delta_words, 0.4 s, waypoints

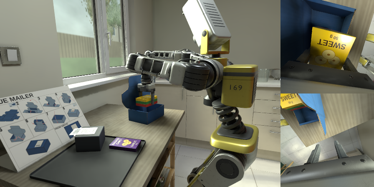R 81 171 1326, 5 100 -4, -81 7 59, 46. L 34 279 1096, 0 100 -1, 79 -1 -62, 84. Base. Camera 403, -1 20 98, 100 3 0

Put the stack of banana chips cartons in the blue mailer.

R away 1 tipaway 0 L right 12 down 9 away 19 tipaway 1 ccw 2 close 14 B500500500
